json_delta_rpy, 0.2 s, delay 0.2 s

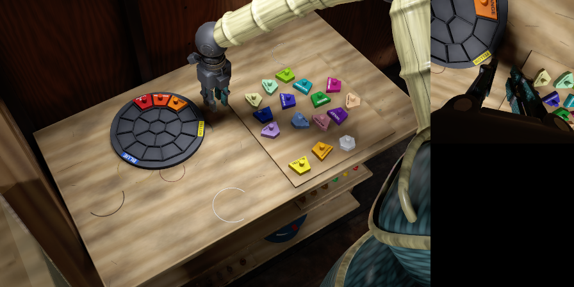R 790 -165 102, 0 0 -100, -4 -100 0, 28. Base. Camera 37 391 1188, 47 -34 -81, -63 -78 -4

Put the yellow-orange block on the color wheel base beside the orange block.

{"arm": {"position": {"x": -40.0, "y": -22.1, "z": 1.0}, "rotation": {"roll": 0.0, "pitch": 0.0, "yaw": -2.2}}}
